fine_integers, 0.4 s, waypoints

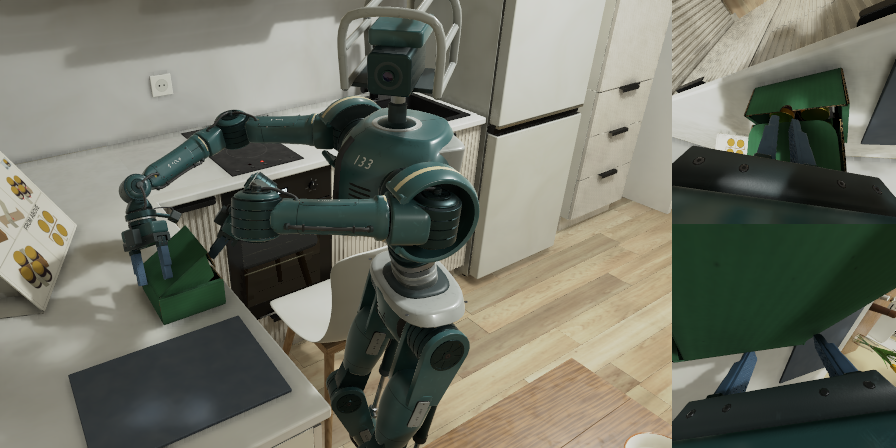R 556 -126 93, -7 58 -82, -67 58 46, 80. L 412 -179 106, 56 -21 -80, 33 94 -1, 16. Base. Camera 474 1030 839, -25 -83 -49, -96 29 0
55552,-12570,9272,-10572,26477,8787,8010,41200,-17855,10631,4228,24769,-1517,1584,0,0,0

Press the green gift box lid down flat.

55170,-12453,8872,-11758,26393,7277,7964,41200,-17855,9031,4257,25254,-1479,1609,-2,-1,0
